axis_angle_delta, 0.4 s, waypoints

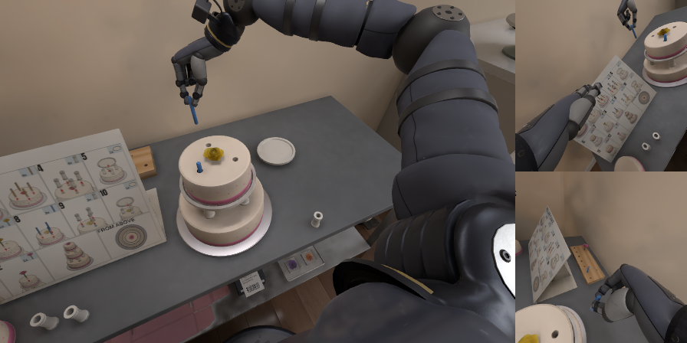R 592 -190 290, -17 30 -94, 86 51 0, 0, tips 16 34 124, 17 53 126, 7 45 63, -10 43 56, -22 42 51. L 451 260 329, 2 -2 -100, -83 56 -2, 30, tips 55 -104 75, 26 -143 97, 4 -153 102, -17 -145 97, -40 -123 85. Base. Head -35 49. Camera 114 -45 585, 54 -38 -75, -57 -82 0

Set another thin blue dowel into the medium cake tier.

right position: -7.1 1.1 2.4; rotation: -0.02 0.03 1.00 5.8; thumb: 0.2 1.1 -0.3; index: 0.2 -1.1 -0.4; middle: 0.0 0.0 0.0; ring: 0.0 -0.1 0.1; little: 0.1 -0.1 0.1
left position: 0.0 0.0 0.0; gripper: 3.0; index: 0.0 0.0 0.0; ring: 0.0 0.0 0.0
